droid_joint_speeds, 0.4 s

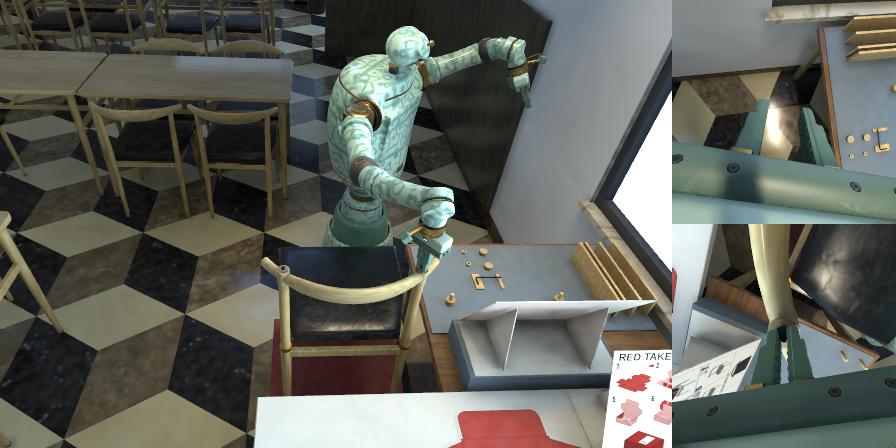R joints 95 62 -65 47 123 -135 -42, 493 -619 1079, 0 0 -100, -96 28 0, 8. L joints 121 48 -83 108 127 -125 -63, 518 245 1225, 49 13 -86, 27 -96 1, 32. Torso joints 329. Base. Camera 725 -1536 1976, -37 67 -65, 85 52 5

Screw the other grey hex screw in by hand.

[0.13, 0.01, -0.25, -0.02, 0.06, 0.11, 2.01, 1.00, 0.00, 0.00, 0.00, 0.00, 0.00, 0.00, 0.00, 0.71, 0.000, 0.000, 0.000, 0.000]
